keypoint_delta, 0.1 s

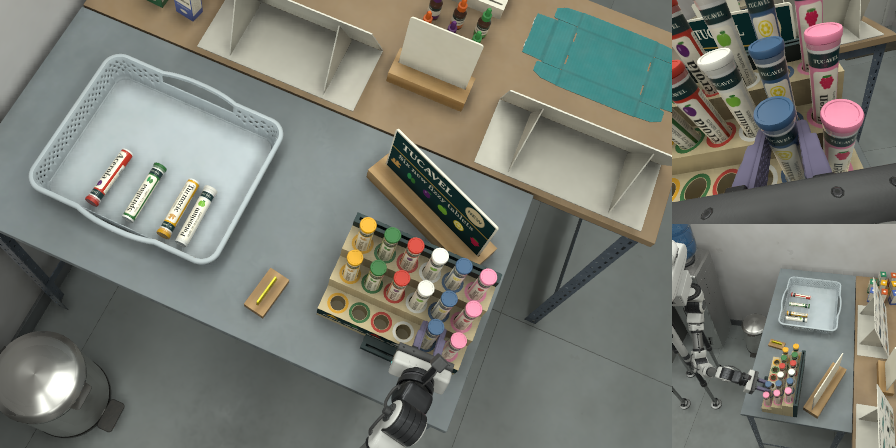R 300 1493 366, 35 40 85, 93 -1 -37, 28. Base. Camera 2494, 7 93 37, 100 -7 0

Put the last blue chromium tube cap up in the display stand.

R514513495500498496449498522 B500500500
